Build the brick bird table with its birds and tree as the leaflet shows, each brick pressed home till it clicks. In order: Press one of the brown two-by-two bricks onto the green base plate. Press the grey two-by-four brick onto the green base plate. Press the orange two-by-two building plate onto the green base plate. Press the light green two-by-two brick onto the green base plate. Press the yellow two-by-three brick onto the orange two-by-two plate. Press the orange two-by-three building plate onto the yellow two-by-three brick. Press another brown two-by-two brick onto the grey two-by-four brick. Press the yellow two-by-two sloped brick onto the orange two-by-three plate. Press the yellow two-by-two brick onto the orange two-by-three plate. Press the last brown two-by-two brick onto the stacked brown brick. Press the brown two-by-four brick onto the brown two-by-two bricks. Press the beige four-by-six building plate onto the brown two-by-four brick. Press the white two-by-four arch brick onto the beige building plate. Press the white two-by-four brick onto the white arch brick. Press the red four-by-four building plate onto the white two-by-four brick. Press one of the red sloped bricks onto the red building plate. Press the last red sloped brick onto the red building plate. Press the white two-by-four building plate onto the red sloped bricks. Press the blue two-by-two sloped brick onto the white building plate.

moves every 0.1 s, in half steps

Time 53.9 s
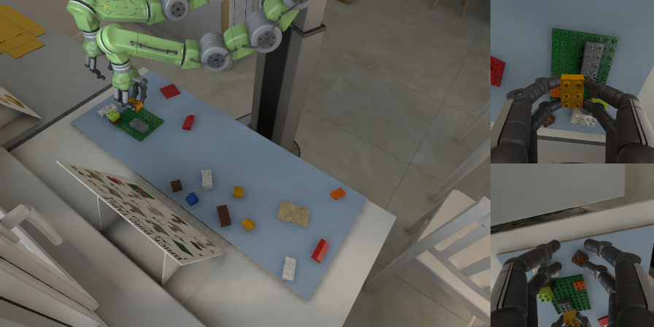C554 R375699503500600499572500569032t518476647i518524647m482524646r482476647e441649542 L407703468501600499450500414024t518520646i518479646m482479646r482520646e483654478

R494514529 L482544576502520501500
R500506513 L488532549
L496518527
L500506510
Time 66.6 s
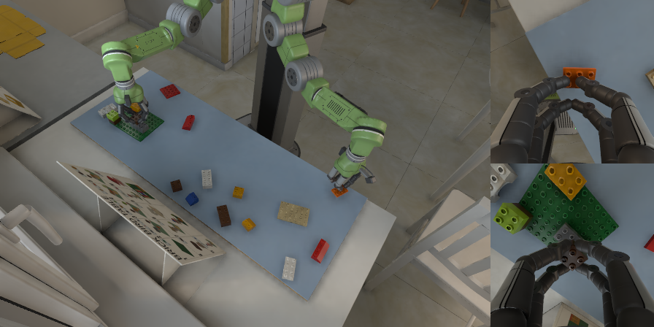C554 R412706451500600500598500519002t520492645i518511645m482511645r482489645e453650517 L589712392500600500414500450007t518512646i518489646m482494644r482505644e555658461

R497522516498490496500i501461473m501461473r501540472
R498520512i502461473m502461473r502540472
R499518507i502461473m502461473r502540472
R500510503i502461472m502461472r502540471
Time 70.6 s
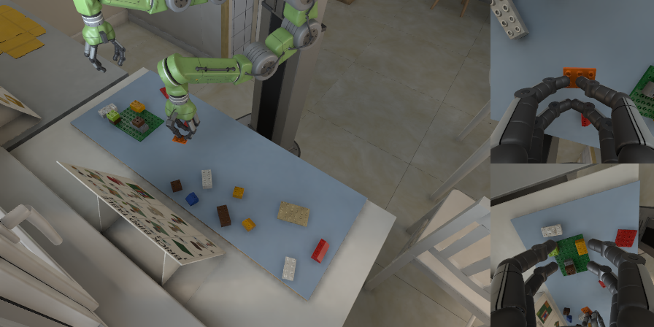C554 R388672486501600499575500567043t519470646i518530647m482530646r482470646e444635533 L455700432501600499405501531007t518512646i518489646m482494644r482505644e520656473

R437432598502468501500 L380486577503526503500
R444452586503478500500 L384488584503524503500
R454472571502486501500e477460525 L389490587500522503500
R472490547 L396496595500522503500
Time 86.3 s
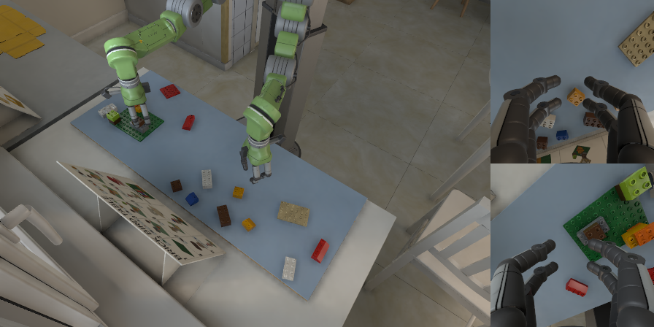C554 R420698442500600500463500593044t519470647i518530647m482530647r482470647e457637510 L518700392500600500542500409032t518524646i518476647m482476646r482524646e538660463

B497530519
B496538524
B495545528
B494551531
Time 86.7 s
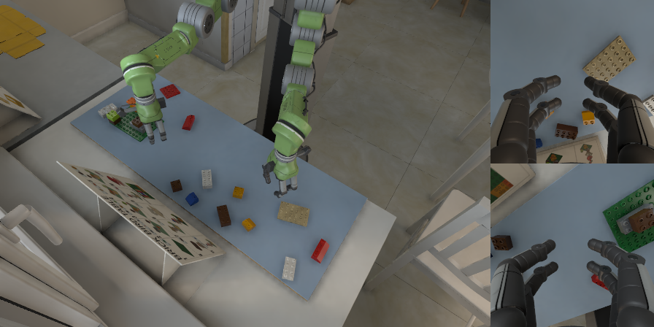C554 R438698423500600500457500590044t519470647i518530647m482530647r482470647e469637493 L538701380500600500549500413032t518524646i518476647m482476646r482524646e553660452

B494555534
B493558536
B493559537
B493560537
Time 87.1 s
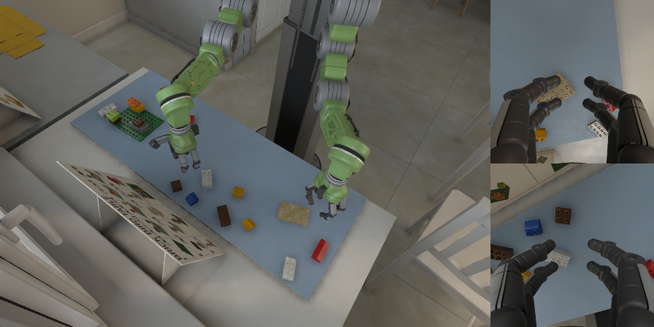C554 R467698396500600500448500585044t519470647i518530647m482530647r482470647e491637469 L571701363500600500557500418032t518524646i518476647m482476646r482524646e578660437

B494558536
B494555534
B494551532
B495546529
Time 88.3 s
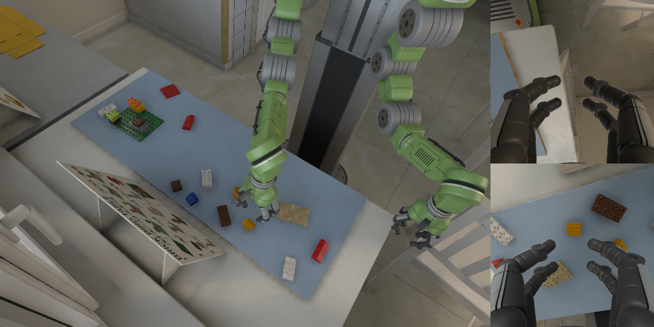C554 R518698359500600500434500575044t519470647i518530647m482530647r482470647e530637435 L627701344500600500570500429032t518524646i518476647m482476646r482524646e621660418

hold
R497522500
R492544501500502500500
R489544504
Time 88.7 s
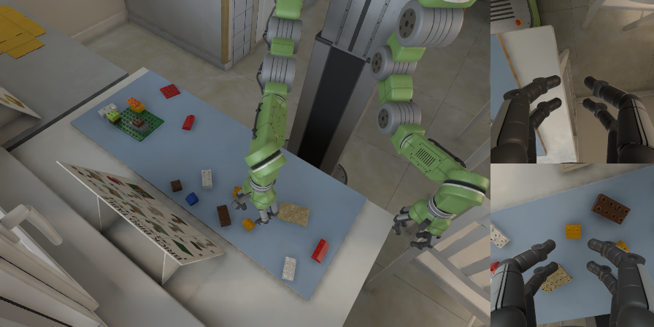C554 R518703359500600501435499576044t519470647i518530647m482530647r482470647e529639435 L627701344500600500570500429032t518524646i518476647m482476646r482524646e621660418

R492528504
R497512503
R500502503
L500498503
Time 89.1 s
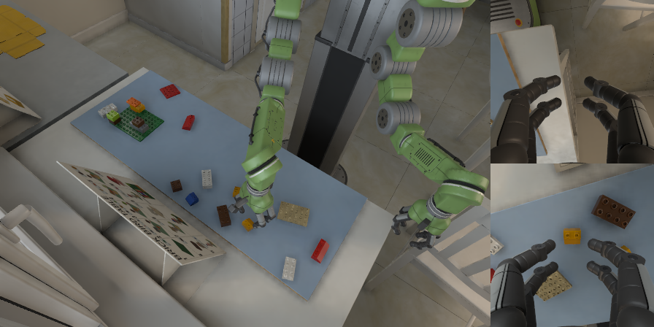C554 R516707359500600501435500576044t519470647i518530647m482530647r482470647e529640435 L627701344500600500570500429032t518524646i518476647m482476646r482524646e621660418

hold
R499504502
R499528502497502500500
R499552502
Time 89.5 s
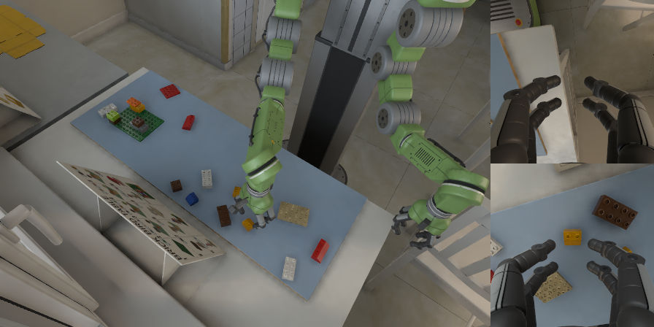C554 R516709358500600500435500576044t519470647i518530647m482530647r482470647e529642435 L627701344500600500570500429032t518524646i518476647m482476646r482524646e621660418

R500552503498502499500
R499536502t500503500i500496500m500497500r500503500
R500522503t500508500i500491500m500492500r500509500
R500512503t500512500i500487500m500488500r500512500
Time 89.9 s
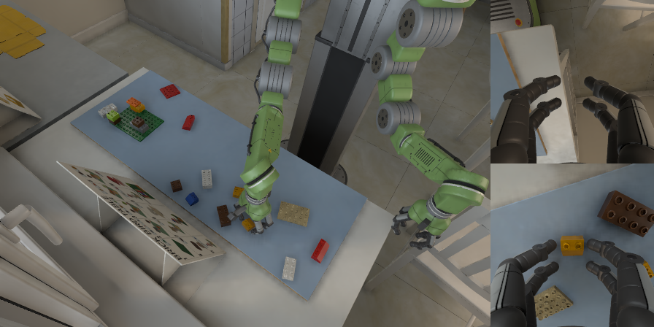C554 R516718358500600500436500577038t519473647i518527647m482527647r482473647e529644434 L627701344500600500570500429032t518524646i518476647m482476646r482524646e621660418

Rt500512500i500488500m500488500r500512500
Rt500503499i500494498m500495498r500506498
Rt500514494i500477490m500482492r500519492
Rt500525487i500462478m500469482r500532481
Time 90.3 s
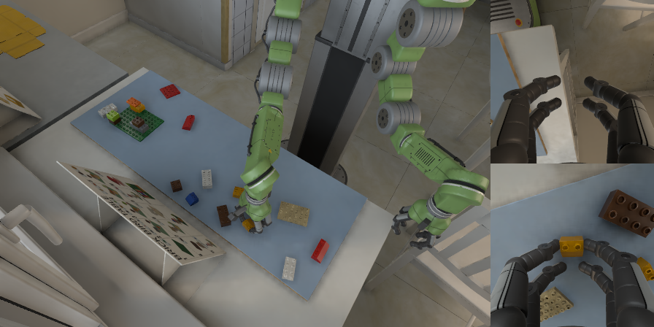C554 R516719358500600499436501577027t519478647i518521647m482515644r482486645e529644434 L627701344500600500570500429032t518524646i518476647m482476646r482524646e621660418

Rt500531483i500457473m500465478r500534477
Ri500458474m500476485r500524484
R499490504t500533483i500455473m500474484r500526484
R499482504
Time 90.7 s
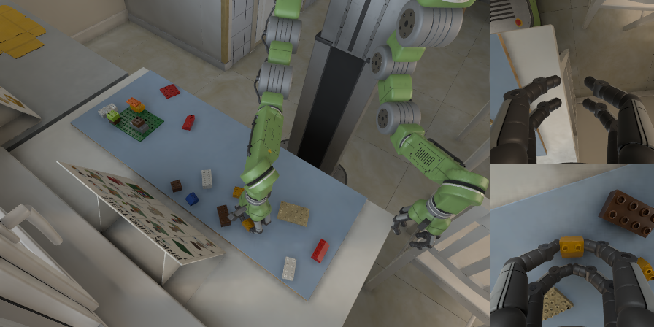C554 R516718358500600499436501577024t519480646i518520646m482505640r482495640e529644435 L627701344500600500570500429032t518524646i518476647m482476646r482524646e621660418

R500470503
R496460507
R476454529500504500500
R451456556502512501500
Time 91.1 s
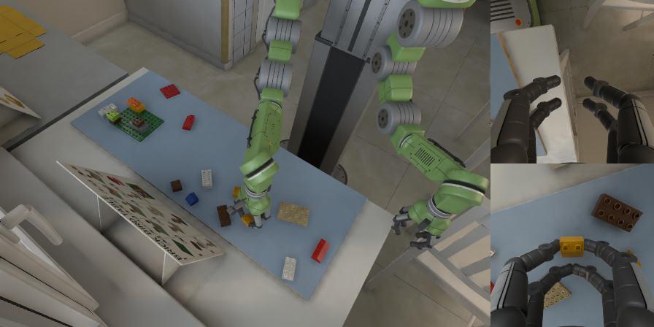C554 R514711360500600499437501578024t519480646i518520646m482505641r482495641e528644437 L627701344500600500570500429032t518524646i518476647m482476646r482524646e621660418

R431460581502520501500
R417464598501528498500
R411472605501532498500
R408476606503536500500
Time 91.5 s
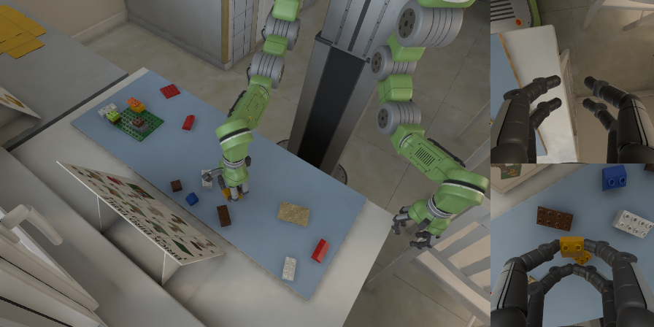C554 R498703379500600498452502588024t519480646i518520646m482505641r482495641e523649453 L627701344500600500570500429032t518524646i518476647m482476646r482524646e621660418

R408482606503540500500
R408486606503542500500
R407492607504542501500
R407494607503544500500
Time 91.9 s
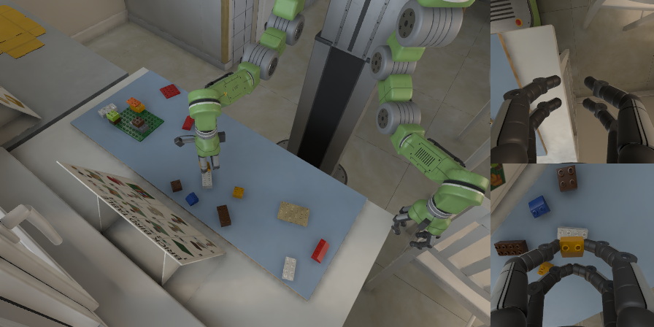C554 R478700400500600499480501598024t519480646i518520646m482505641r482495641e518651466 L627701344500600500570500429032t518524646i518476647m482476646r482524646e621660417

R407496607503544500500
R407496607502544501500
R407498607502544501500
R405500609503544500500
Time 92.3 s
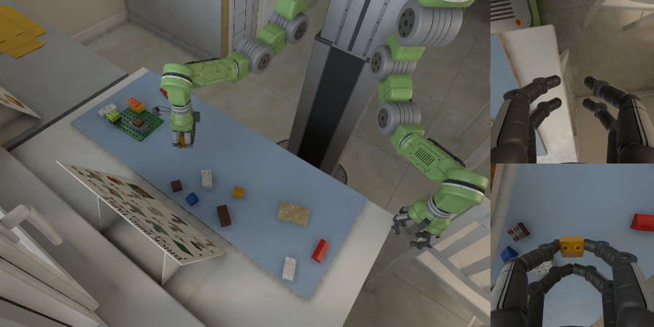C554 R458699422500600499512501599024t519480646i518520646m482505641r482495641e513652475 L627701344500600500570500429032t518524646i518476647m482476646r482524646e621660417

R407504607503542500500
R407506607502540501500
R409508607502536501500
R409508607502534501500
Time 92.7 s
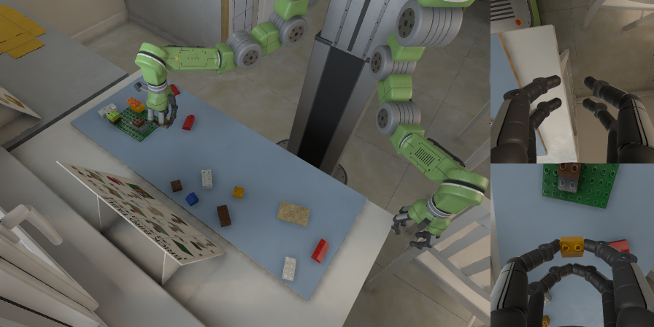C554 R438700444500600499540501592024t519480646i518520646m482505641r482495641e505652480 L627701344500600500570500429032t518524646i518476647m482476646r482524646e621660417

R408510606502530501500
R410514602502526501500
R425514588503516503500
R442514571
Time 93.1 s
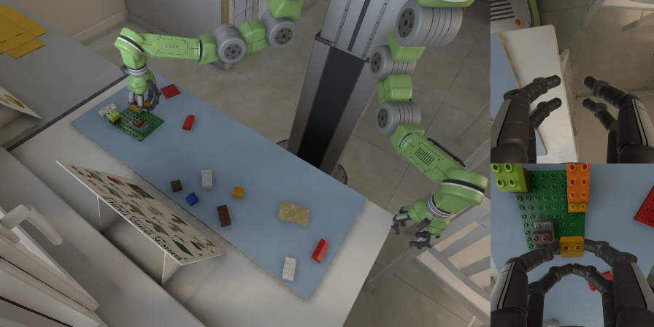C554 R420703464500600500556500583024t519480646i518520646m482505641r482495641e493650486 L627701344500600500570500429032t518524646i518476647m482476646r482524646e621660417

R462510546500500503500
R478506526
R493502512
R499500504
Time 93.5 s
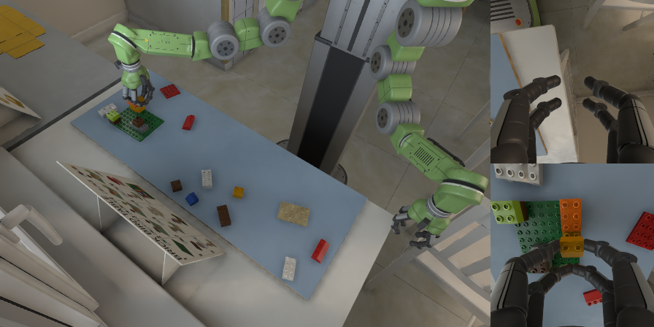C554 R414705471500600500556500583024t519480646i518520646m482505641r482495641e489649488 L627701344500600500570500429032t518524646i518476647m482476646r482524646e621660417

hold
hold
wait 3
R503498500
hold
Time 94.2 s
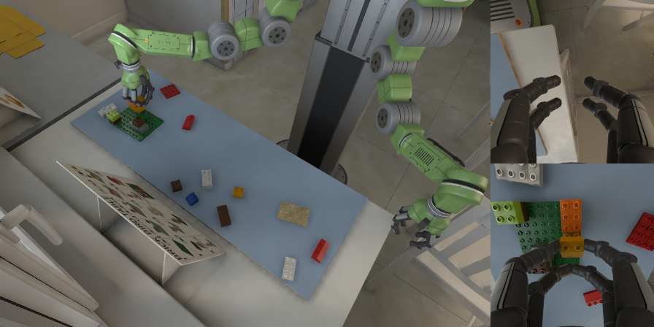C554 R414705470499600500556500583024t519480646i518520646m482505641r482495641e489649488 L627701344500600500570500429032t518524646i518476647m482476646r482524646e621660417

hold
hold
R503508500
R501516498501500498500
R500518500
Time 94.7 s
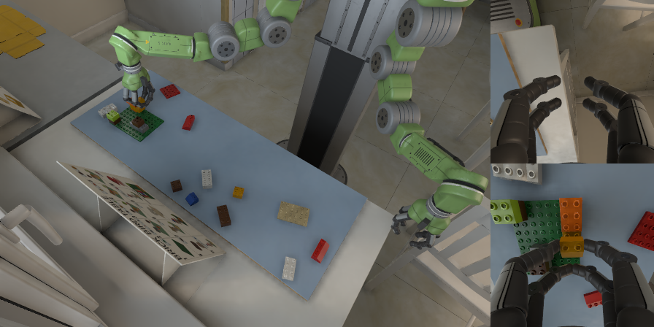C554 R414707470500600501556500583024t519480646i518520646m482505641r482495641e489650487 L627701344500600500570500429032t518524646i518476647m482476646r482524646e621660417

R499514502t499532484i501455472
R500510503
R499506504
R500504503
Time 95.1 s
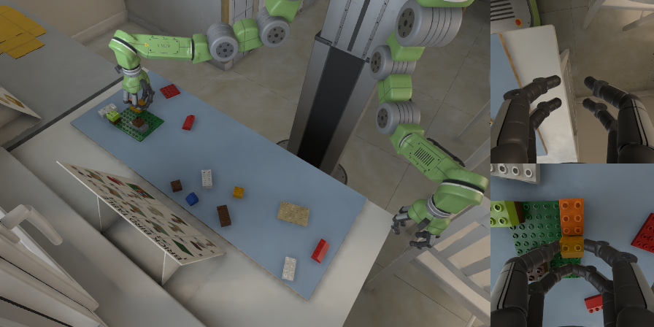C554 R413710470500600501556499583024t518480646i518520646m482505641r482495641e488650487 L627701344500600500570500429032t518524646i518476647m482476646r482524646e621660417

R502506501
hold
hold
hold
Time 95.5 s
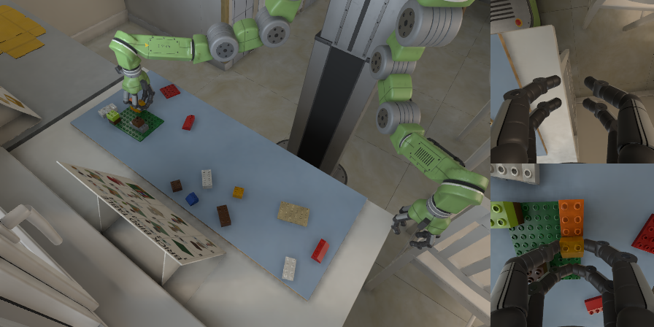C554 R413710470500600501556499583024t518480646i518520646m482505641r482495641e488651487 L627701344500600500570500429032t518524646i518476647m482476646r482524646e621660417

R502498501500502500500
R500494503500506500500
hold
R502496501
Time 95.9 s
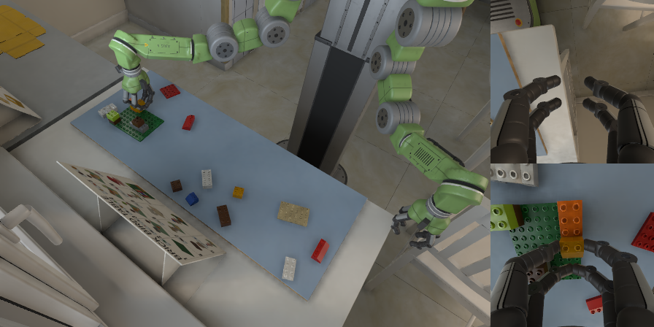C554 R413710471500600501558499581024t518480646i518520646m482505641r482495641e488650487 L627701344500600500570500429032t518524646i518476647m482476646r482524646e621660417

R502502501
R502504501
hold
hold
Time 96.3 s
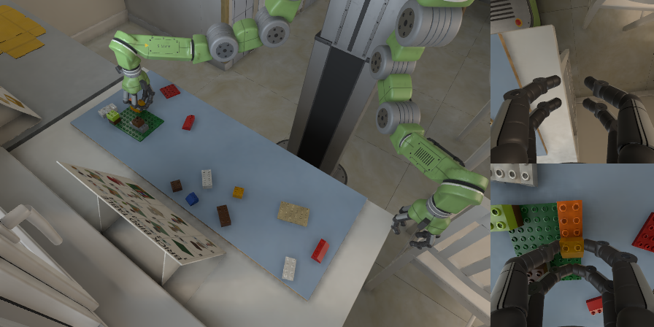C554 R413710471500600501558499581024t518480646i518520646m482505641r482495641e488651487 L627701344500600500570500429032t518524646i518476647m482476646r482524646e621660417

hold
R502506501
R502512501
R502514501
R502512501
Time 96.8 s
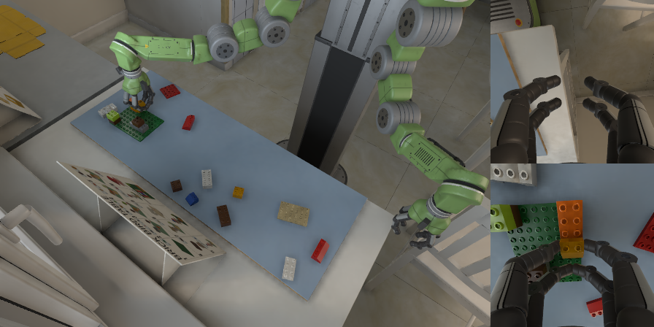C554 R413711471499600501558500581024t518480645i518520646m482505641r482495641e488651487 L627701344500600500570500429032t518524646i518476647m482476646r482524646e621660417

hold
hold
R502506501
R502500501t500524490i500463482m500480488r500520488
R502498501t500509498i500486496m500493497r500507497
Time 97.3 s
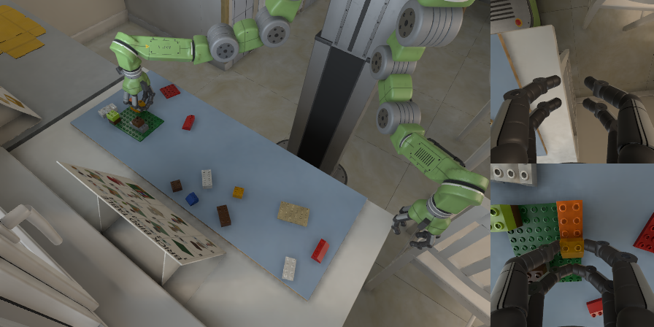C554 R413711471499600501558499581024t518480646i518520646m482505641r482495641e488651487 L627701344500600500570500429032t518524646i518476647m482476646r482524646e621660417

Rt500499500i500500501m500500501r500500501
Ri500501500m500501500r500499500
Rt500499499i500501499m500501499r500499499
Rt500499499i500501499m500502499r500498499
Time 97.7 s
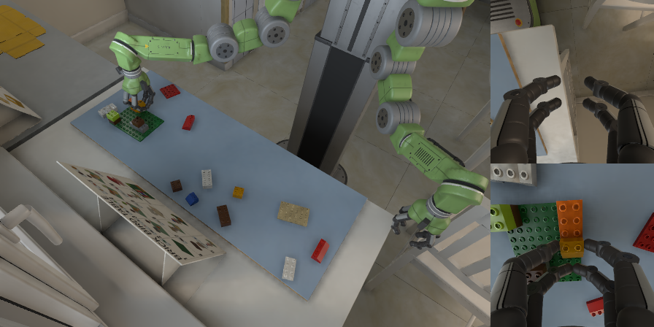C554 R413711471500600501558499581030t518477646i518523647m482508641r482493641e488651487 L627701344500600500570500429032t518524646i518476647m482476646r482524646e621660417

R502498501t500495500i500505499m500508501r500492501
Rt500491501i500507500m500515504r500484504
R502496501t500493501i500505500m500516504r500483504
R502490501t500498501m500513504r500486504
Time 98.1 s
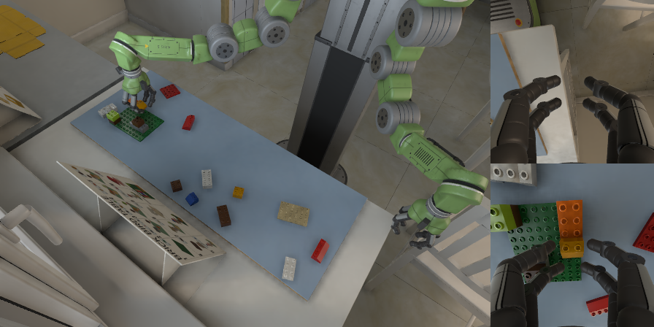C554 R413711471500600501558499581043t518469646i518529646m482522645r482478645e488651487 L627701344500600500570500429032t518524646i518476647m482476646r482524646e621660417

R503482500t500502500m500508502r500492502
R503468500
R507456495t501500500i500501500m500504500r500496500
R530460473500506500500m500503500r500497500
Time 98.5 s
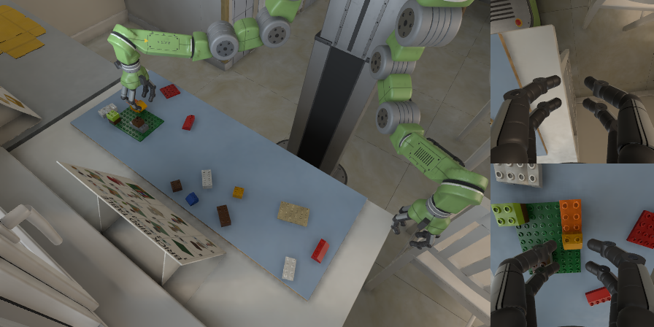C554 R414704470499600501558500581042t518471646i518529646m482528646r482472646e488649487 L627701344500600500570500429032t518524646i518476647m482476646r482524646e621660417

R559472445500514500500
R582480420500524500500t500499500
R594484404500532500500
R602490398500538497500
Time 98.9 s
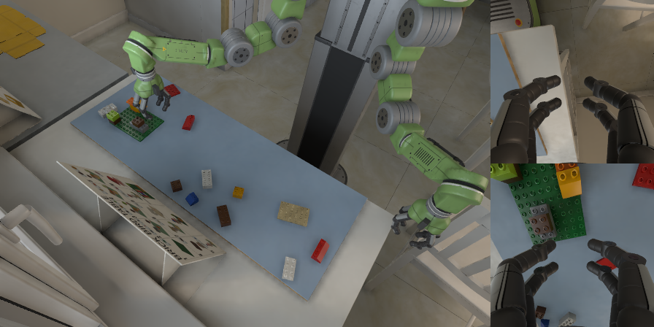C554 R431700452499600501573500569043t519470647i518530646m482529646r482470646e500652483 L627701344500600500570500429032t518524646i518476647m482476646r482524646e621660417

R604494396500542497500
R604498396498546499500
R602500398498548499500
R602502398498548496500
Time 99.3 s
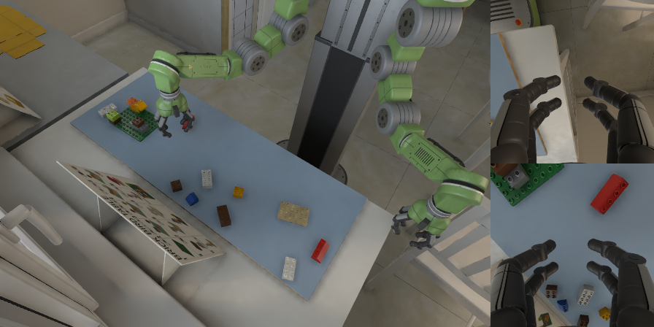C554 R453699431499600501591501541043t519470647i518530646m482530646r482470646e511656478 L627701344500600500570500429032t518524646i518476647m482476646r482524646e621660417

R601504396497548497500
R602506398498548499500
R602506398498548499500
R602508398498546499500
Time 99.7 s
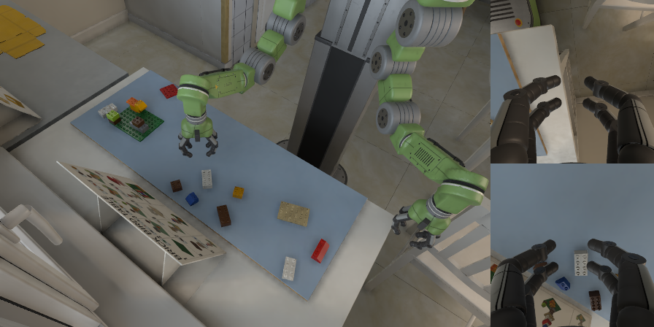C554 R475701410499600501600501507043t519470647i518530646m482530646r482470646e517660470 L627701344500600500570500429032t518524646i518476647m482476646r482524646e621660417

R602512398498542499500
R602514398498538499500
R599516402498532499500
R586518415497520497500
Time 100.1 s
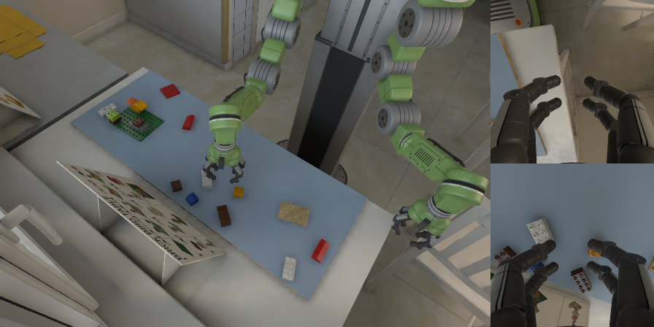C554 R496704389499600502598501482043t519470647i518530646m482530646r482470646e522661459 L627701344500600500570500429032t518524646i518476647m482476646r482524646e621660417

R567516434
R544512459497502500500
R526508478497502500500
hold
